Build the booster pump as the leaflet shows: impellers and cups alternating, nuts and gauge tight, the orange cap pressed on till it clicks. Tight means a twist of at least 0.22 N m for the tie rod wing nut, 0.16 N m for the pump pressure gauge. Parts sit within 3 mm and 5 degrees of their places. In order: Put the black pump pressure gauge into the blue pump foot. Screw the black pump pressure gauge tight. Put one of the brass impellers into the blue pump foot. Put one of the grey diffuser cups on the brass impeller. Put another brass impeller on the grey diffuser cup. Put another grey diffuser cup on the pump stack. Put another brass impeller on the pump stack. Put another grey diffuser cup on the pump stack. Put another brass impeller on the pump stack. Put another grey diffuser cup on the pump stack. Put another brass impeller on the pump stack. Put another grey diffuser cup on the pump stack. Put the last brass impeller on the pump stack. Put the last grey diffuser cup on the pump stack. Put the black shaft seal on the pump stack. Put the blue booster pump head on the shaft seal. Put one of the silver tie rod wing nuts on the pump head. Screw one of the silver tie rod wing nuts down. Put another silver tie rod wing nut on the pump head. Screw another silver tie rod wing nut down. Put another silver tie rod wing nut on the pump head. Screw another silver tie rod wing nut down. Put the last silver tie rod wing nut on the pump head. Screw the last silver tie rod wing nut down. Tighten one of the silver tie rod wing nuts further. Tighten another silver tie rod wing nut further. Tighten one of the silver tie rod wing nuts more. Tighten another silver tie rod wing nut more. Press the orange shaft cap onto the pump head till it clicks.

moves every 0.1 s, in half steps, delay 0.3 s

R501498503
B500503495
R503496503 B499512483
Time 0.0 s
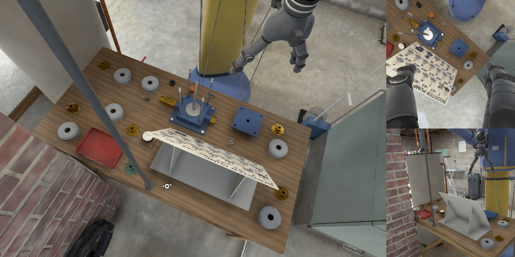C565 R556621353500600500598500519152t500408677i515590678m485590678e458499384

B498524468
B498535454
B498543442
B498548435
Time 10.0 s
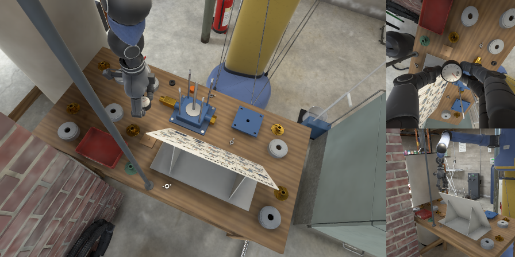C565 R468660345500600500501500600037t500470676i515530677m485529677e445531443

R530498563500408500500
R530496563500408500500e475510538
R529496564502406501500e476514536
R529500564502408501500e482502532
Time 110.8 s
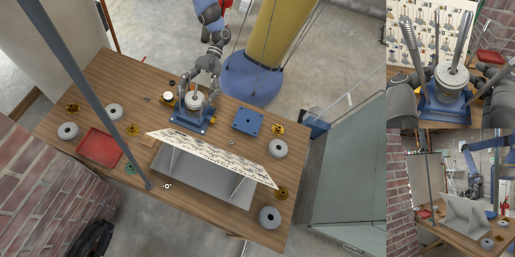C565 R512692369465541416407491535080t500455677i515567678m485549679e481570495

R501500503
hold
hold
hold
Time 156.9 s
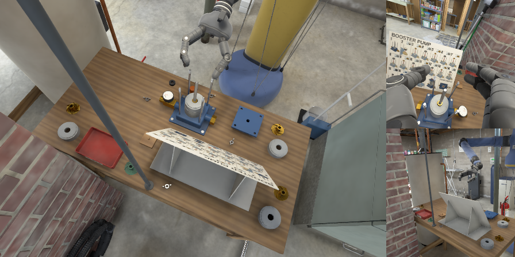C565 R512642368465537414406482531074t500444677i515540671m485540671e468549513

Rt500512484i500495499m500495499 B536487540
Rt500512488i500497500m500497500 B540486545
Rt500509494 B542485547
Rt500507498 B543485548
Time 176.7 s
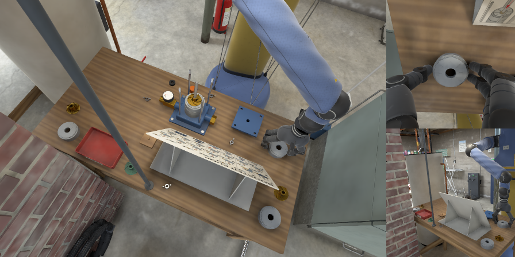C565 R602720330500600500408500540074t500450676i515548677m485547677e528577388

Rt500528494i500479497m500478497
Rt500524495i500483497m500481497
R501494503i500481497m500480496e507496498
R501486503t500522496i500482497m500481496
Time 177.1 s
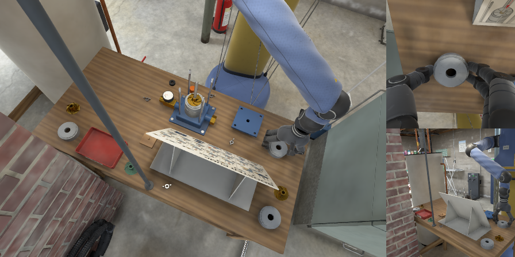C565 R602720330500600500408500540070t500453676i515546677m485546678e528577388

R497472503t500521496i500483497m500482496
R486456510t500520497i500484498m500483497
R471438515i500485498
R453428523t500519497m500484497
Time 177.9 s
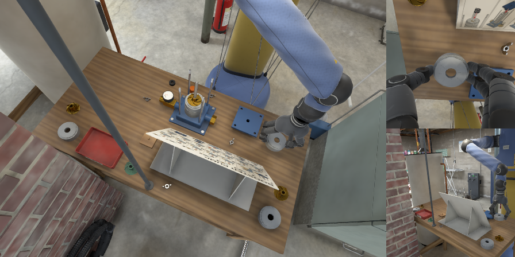C565 R593705333500600499408500540070t500453676i515545677m485546677e518567389

R412422541502500501500
R411422543t500519497i500486498m500485497e411442548
R412422541e416440552
R410420541e416444558
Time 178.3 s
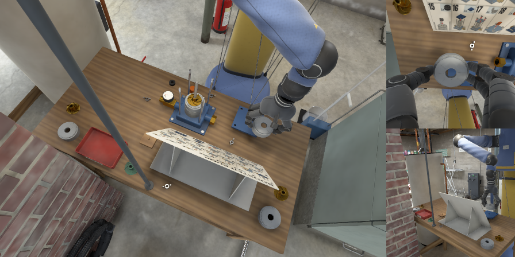C565 R574688342500600499408501540070t500453676i515545677m485546677e497554396

R410422541e422450560
R412422541e427450562
R411426543
R407434542
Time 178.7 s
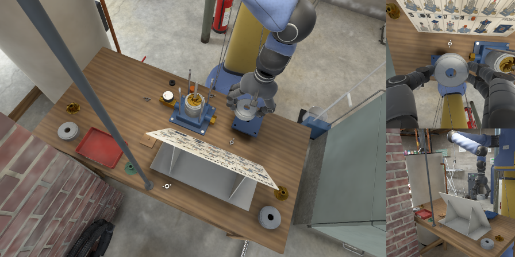C565 R554671351500600499408501540070t500453676i515545677m485546677e477540409

R407448542
R406466544e433482575
R412482541e442490570
R425494534e453502557
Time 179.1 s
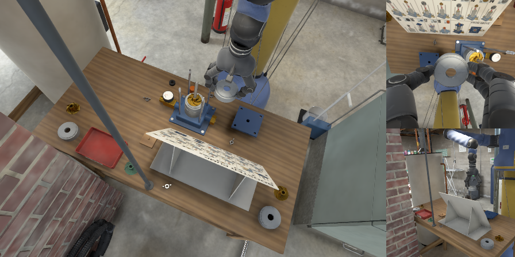C565 R534656359500600499408501540070t500453676i515545677m485546677e460530425

R444504528e465508542
R468504518
R484500509
hold
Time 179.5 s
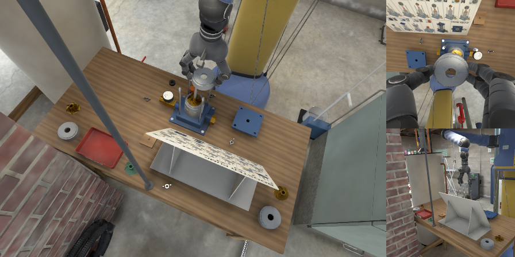C565 R515654368501600500408501540070t500453676i515546677m485546677e446527440

hold
hold
R501500503
R501504503
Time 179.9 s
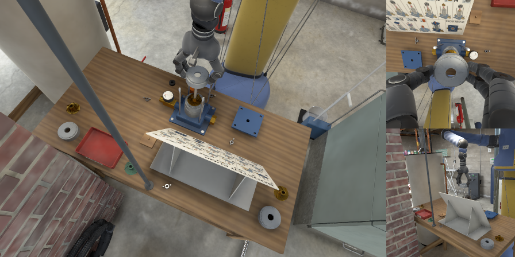C565 R511654369500600500408500540070t500453676i515545677m485546677e443528444

R502512501498500499500
R504522500
R504538501
R502550501499500497500
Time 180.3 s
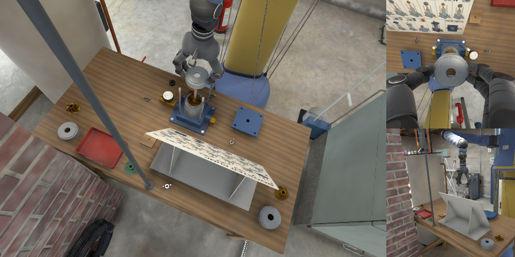C565 R511655369500600500408500540070t500453676i515545677m485546677e443528444

R502556501
R501562503e502532490
R503564503e506536485
R504560501e505540487
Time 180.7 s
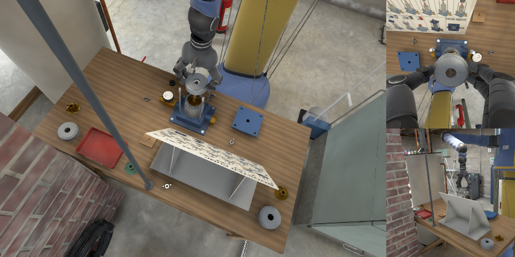C565 R511665369502600500408502540070t500453676i515545677m485546677e443534443

R503554503
R501544503
R502526501
R502514501
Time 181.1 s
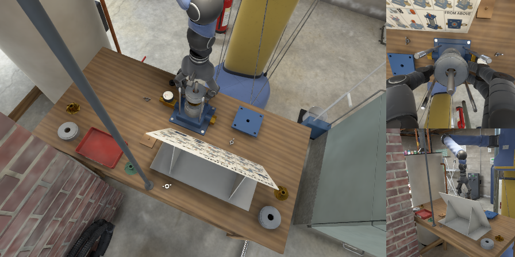C565 R511681369502600500408502540070t500453676i515545677m485546677e444543439

R503504503
R503500503
hold
hold
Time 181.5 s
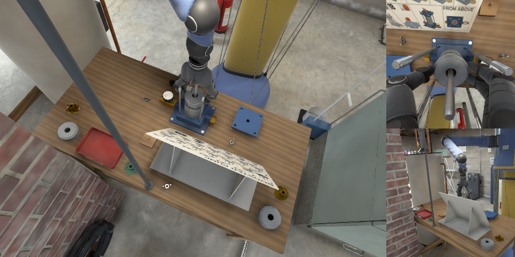C565 R511686369502600499408502540070t500453676i515545677m485546677e445546438

hold
R504500501
R506504502501500503500
R506506502
R504506501
R502496501
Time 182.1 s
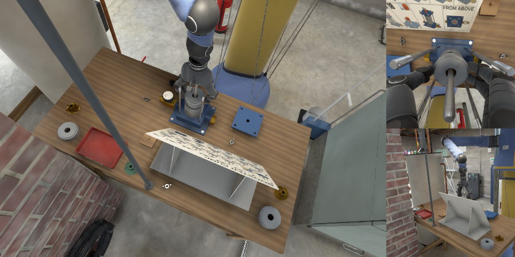C565 R511686369502600499408502540070t500453676i515545677m485546677e445546438

hold
hold
hold
hold
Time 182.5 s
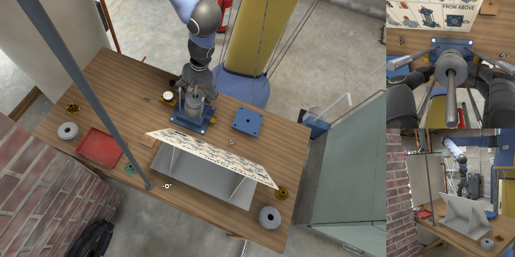C565 R511687369501600500408501540070t500453676i515545677m485546677e445547437

hold
R504496501
R504498501
R504500500
R506500502
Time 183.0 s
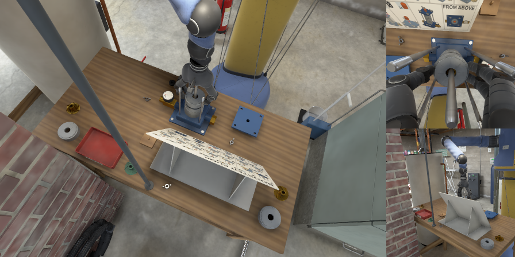C565 R512687369501600500408501540070t500453676i515545677m485546677e445547437

R507500505
R505500504
R504500506
R502500505
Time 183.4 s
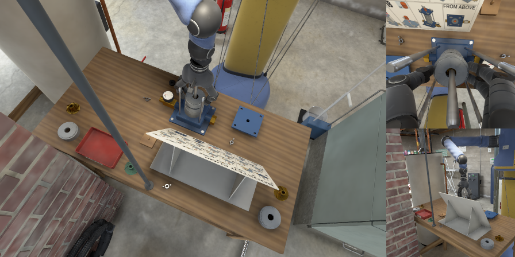C565 R512688369501600500408501540070t500453676i515546677m485546677e446547437

R500500504
hold
R499498502
R500500500
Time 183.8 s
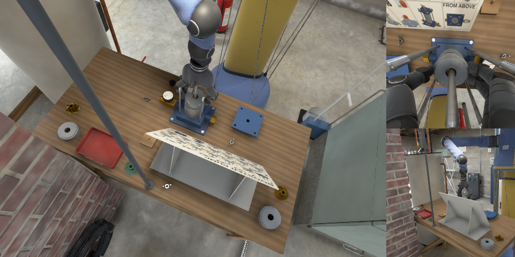C565 R512688369501600500408501540070t500453676i515546677m485546677e445547437

R503500499
R505500498
R505500498
R506498500
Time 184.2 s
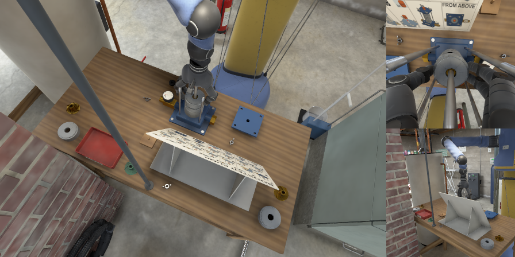C565 R511689369501600500408501540070t500453676i515546677m485546677e445548437

hold
R504498506
hold
R502500505
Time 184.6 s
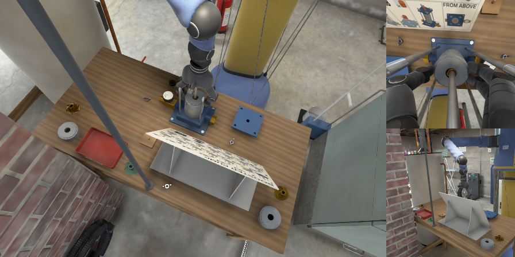C565 R512689369501600500408501540070t500453676i515546677m485546677e446548437

R502500505
R500500504
R499500502
R500500500
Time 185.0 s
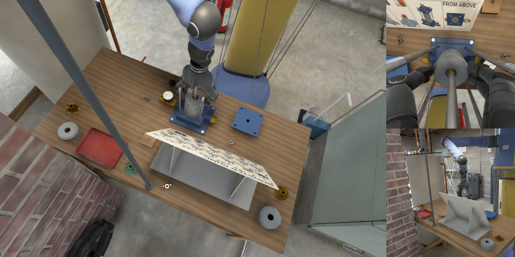C565 R512690369501600499408501540070t500453676i515546677m485546677e446548437

R503500499
hold
R504500500
hold
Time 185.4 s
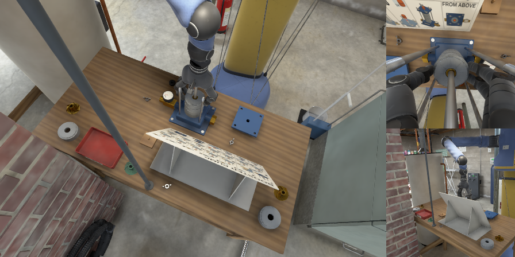C565 R511690369501600500408501540070t500453676i515546677m485546677e446548437

R503500503
hold
hold
R502496501
hold
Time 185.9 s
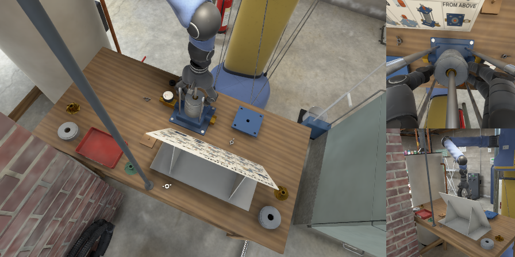C565 R512690369501600500408501540070t500453676i515546677m485546677e446548437

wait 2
R503498503t500515498i500488498m500488499
Rt500506500i500495500m500495500
Rt500500501i500500501m500500501
Rt500498500i500502501m500502501
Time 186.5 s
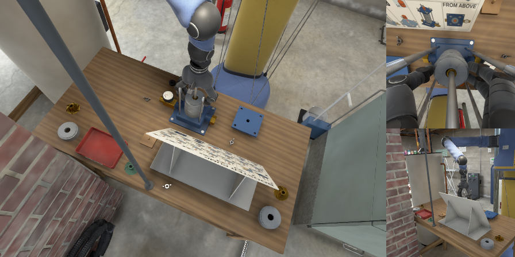C565 R512690369501600500408501540070t500453676i515546677m485546677e446548437

Rt500497500i500503501m500503501
Rt500496500i500504500m500504501
Rt500491500i500509500m500509500
Rt500493500
Rm500505500
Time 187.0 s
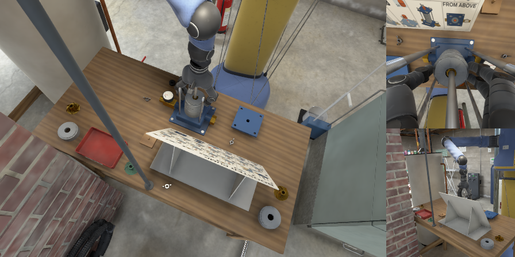C565 R512690369501600500408501540076t500450677i515548678m485549678e446548437

hold
hold
hold
hold
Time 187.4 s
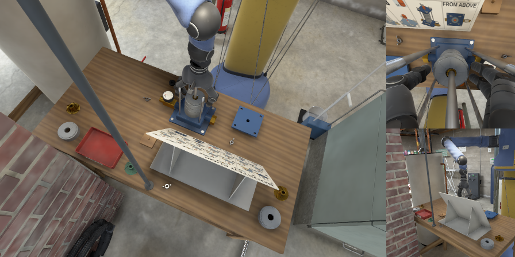C565 R512690369501600500408501540092t500442677i515557678m485557678e446548437

hold
R501496503
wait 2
R503490503t500502500i500498500m500498500
R503480503t500511499i500490499m500489500
R504458501t500512497i500488497m500488498
R504436501t500511493i500488492m500488493
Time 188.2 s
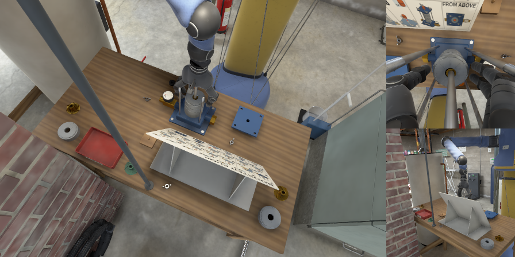C565 R512690369501600500408501540092t500442677i515557678m485557678e445548437

R503412503t500510489i500487484m500488486
R499396504t500512485i500488485m500488484e492444521
R487396501t500511489i500489491m500489490e490442526
R471406502i500491497m500490496
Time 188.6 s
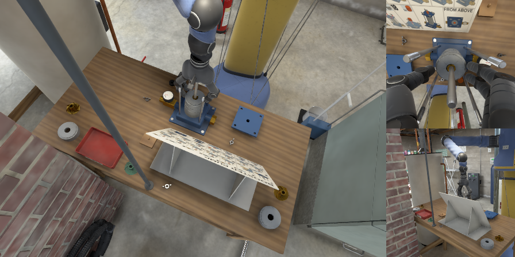C565 R512681369501600499408501540067t500454673i515544675m485545675e444544439

R447428504i500495499m500497499
R424452503t500502500i500497500m500496500
R404482504502498501500t500500502m500499499
R392506504t500499502i500495499m500494498e472506547
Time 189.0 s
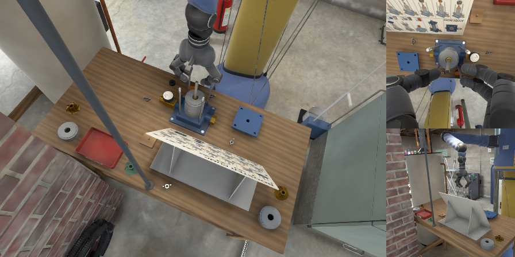C565 R508660370501600499408501540039t500468659i515529660m485530661e441532446

R387524504t500503500i500499500m500499500e476512540
R388534503
R391546506
R393552507
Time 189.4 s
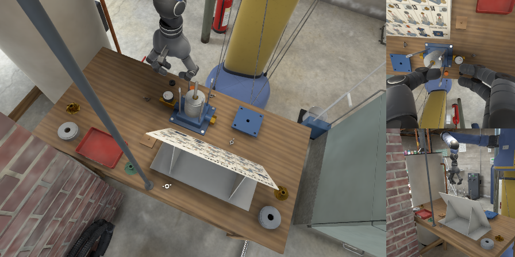C565 R487655370501600500408501539035t500469660i515526660m485526660e434530457

R393554507
R393556505499500502500e492526510
R392556504e493526506
R392554502
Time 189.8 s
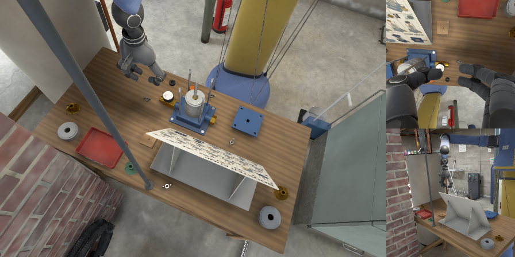C565 R462665370501600500408501539031t500472659i515525660m485526660e429536466

R393556505
R393556505
R393554505
R393556505
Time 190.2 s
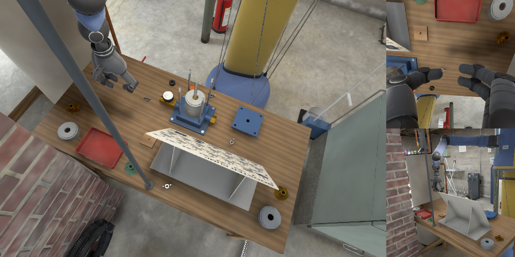C565 R435680371501600501408501539031t500472659i515526660m485526660e427544468

R393556505e514540469
R394556503
R394554503
R401554503
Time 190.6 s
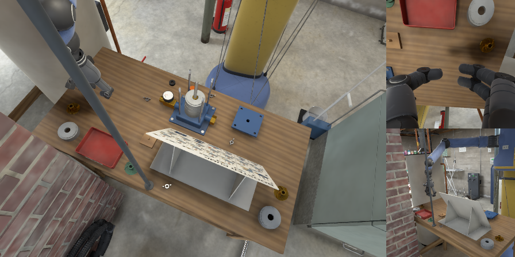C565 R413692372501600501408501539031t500472659i515526660m485526660e427550466

R415542504499502504500
R435532503
R457520501
R478510500
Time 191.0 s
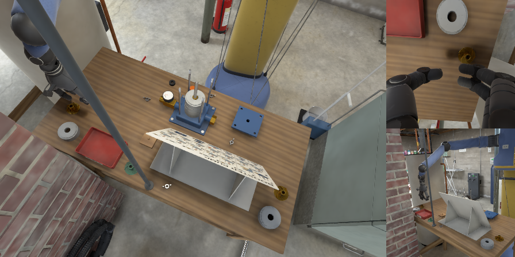C565 R389704372501600501408501539031t500472659i515526660m485526660e431560458

R493504502
hold
hold
hold
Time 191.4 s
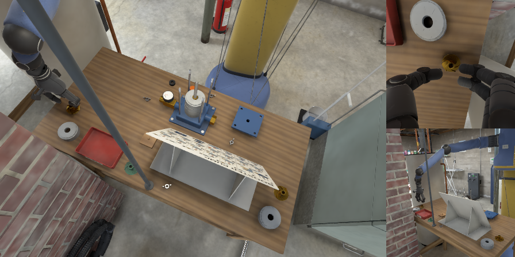C565 R378710373501600501408500539031t500472659i515526660m485526660e435567453

hold
hold
R503502503
R505510504
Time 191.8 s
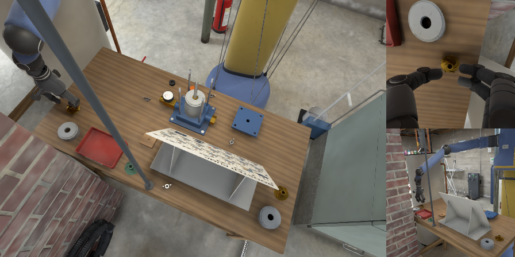C565 R378711372500600500408500539031t500472659i515526660m485526660e435568452

R505524504
R505534504
R505538504
R504538506
R505528504
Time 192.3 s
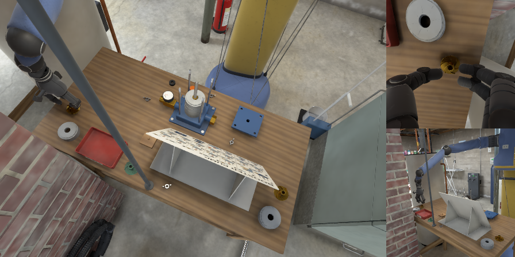C565 R378714372500600500408500539031t500472659i515526660m485526660e436570451

R505514504
R503502503
hold
hold
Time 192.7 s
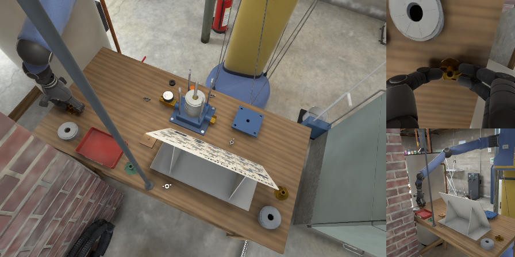C565 R378723373500600501408500539031t500472659i515526660m485526660e439577449

Rt500504500i500495500m500495500
hold
Rm500495500
Rt500503500i500496500m500496500
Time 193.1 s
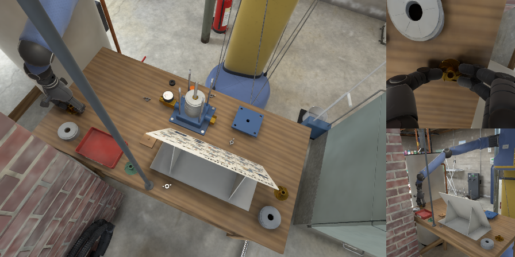C565 R378723373500600500408500539030t500472659i515525660m485526660e439578449

Rt500503500i500496500m500496500
Ri500496501m500496501
Rt500503501i500496501m500496501
Rt500504501i500496501m500496501
